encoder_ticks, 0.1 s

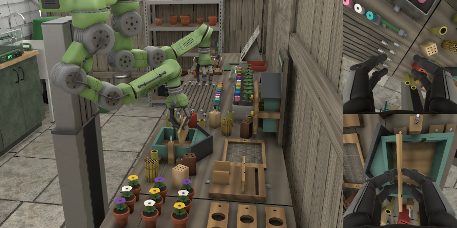R joints -47 -42 85 63 130 124 2, 349 44 130, 16 -1 -99, -99 0 -16, 4, tips 18 -10 146, 18 11 146, -18 10 146, -18 -10 146. L joints 41 -15 89 38 121 147 -163, 401 479 211, 0 0 -100, 47 -88 0, 56, tips 18 36 147, 18 -36 146, -18 -36 146, -18 36 146. Torso joints 817. Base. Camera 609 -1493 771, -18 92 -35, 98 18 -3
1515,1576,3010,2763,3523,3459,2069,4,18,-10,146,18,11,146,-18,10,146,-18,-10,146,2518,1882,3063,2477,3419,3723,194,56,18,36,147,18,-36,146,-18,-36,146,-18,36,146,817,0,0,2048

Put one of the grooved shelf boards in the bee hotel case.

1565,1646,3021,2667,3544,3521,1993,0,18,4,140,18,-9,137,-18,-9,137,-18,8,138,2518,1881,3064,2478,3419,3724,193,56,18,36,147,18,-36,147,-18,-36,147,-18,36,147,817,0,0,2048
